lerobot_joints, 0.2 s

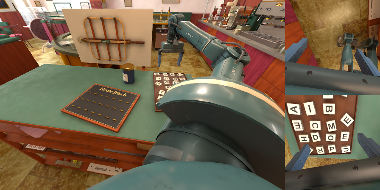R joints 86 96 -67 76 -94 108 -154, 296 -659 140, 0 0 -100, 73 69 0, 110. L joints 4 111 16 124 119 -94 37, 309 349 190, 0 0 -100, 0 -100 0, 110. Torso joints 264. Base. Head -55 40. Camera 78 -70 411, 44 -63 -64, -82 -57 0
{"right_j1.pos": 85.7, "right_j2.pos": 96.1, "right_j3.pos": -67.2, "right_j4.pos": 75.9, "right_j5.pos": -94.1, "right_j6.pos": 107.9, "right_j7.pos": -154.1, "right_grip.pos": 100, "left_j1.pos": 4.0, "left_j2.pos": 111.3, "left_j3.pos": 16.3, "left_j4.pos": 123.8, "left_j5.pos": 119.0, "left_j6.pos": -94.1, "left_j7.pos": 37.3, "left_grip.pos": 100, "t1.pos": 264.1, "forward.pos": 0.0, "left.pos": 0.0, "turn_left.pos": 0.0, "pan.pos": -55.1, "tilt.pos": 40.0}

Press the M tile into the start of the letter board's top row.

{"right_j1.pos": 84.8, "right_j2.pos": 96.9, "right_j3.pos": -68.6, "right_j4.pos": 76.8, "right_j5.pos": -93.0, "right_j6.pos": 105.8, "right_j7.pos": -153.5, "right_grip.pos": 64, "left_j1.pos": 4.0, "left_j2.pos": 111.3, "left_j3.pos": 16.4, "left_j4.pos": 123.8, "left_j5.pos": 119.0, "left_j6.pos": -94.1, "left_j7.pos": 37.3, "left_grip.pos": 100, "t1.pos": 264.0, "forward.pos": -0.2, "left.pos": 0.0, "turn_left.pos": 0.0, "pan.pos": -55.1, "tilt.pos": 40.0}
